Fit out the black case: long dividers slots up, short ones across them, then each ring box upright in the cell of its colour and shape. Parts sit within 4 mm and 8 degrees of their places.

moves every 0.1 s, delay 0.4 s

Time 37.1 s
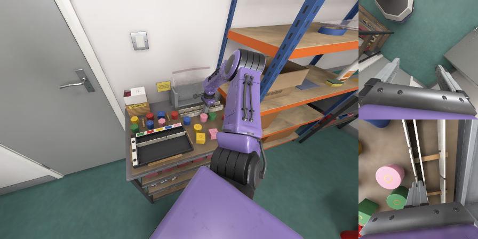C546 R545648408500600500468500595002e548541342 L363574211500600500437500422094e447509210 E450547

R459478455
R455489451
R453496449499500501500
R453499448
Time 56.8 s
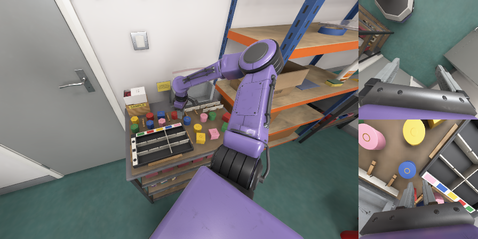C546 R502634384499600499465499406024e557536337 L363574211500600500437500422094e447509210 E450547

R521504543501475500500
R521509541501476500500
R517516533500478500500
R512521524501481500500
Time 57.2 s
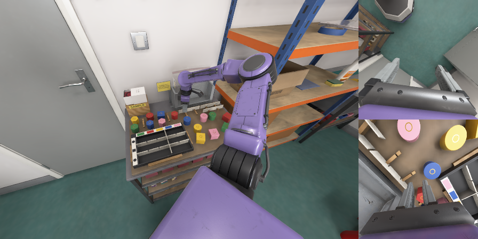C546 R509634398500600499494499400024e560545341 L363574211500600500437500422094e447509210 E450547

R506519513501487500500
R502513506501493500500
R500506502
hold
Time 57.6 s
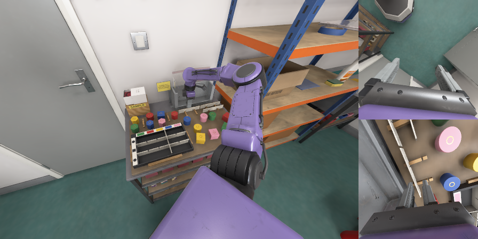C546 R514636410500600500518500402024e558553346 L363574211500600500437500422094e447509210 E450547

hold
hold
hold
R500507500
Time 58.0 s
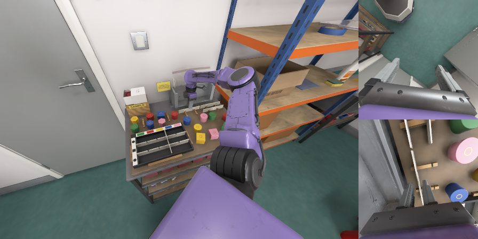C546 R517641415500600500532500405024e556557347 L363574211500600500437500422094e447509210 E450547

R500514499
R500519499
R500519499
R500513499
R500507500
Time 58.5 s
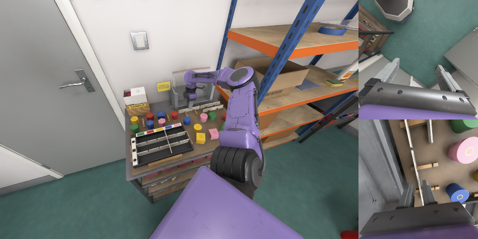C546 R517642415500600500532500405024e556557348 L363574211500600500437500422094e447509210 E450547

hold
hold
hold
R500500500500500500476
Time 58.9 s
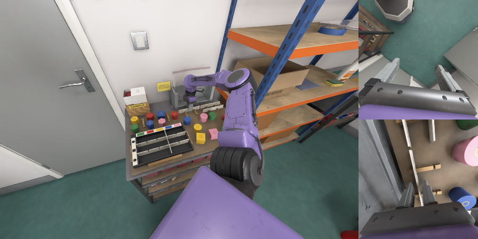C546 R517648415500600500532500405024e555559348 L363574211500600500437500422094e447509210 E450547

hold
hold
hold
R500497500e503501499
R499486499e506497497
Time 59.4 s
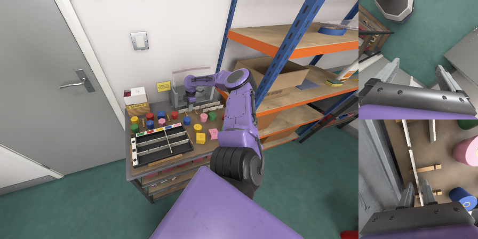C546 R517648415500600500532500405013e555559348 L363574211500600500437500422094e447509210 E450547

R498472498e509492495
R494460491500505500500e512484491
R489457482500510500500e513479489
R483463472500517500500e512476487
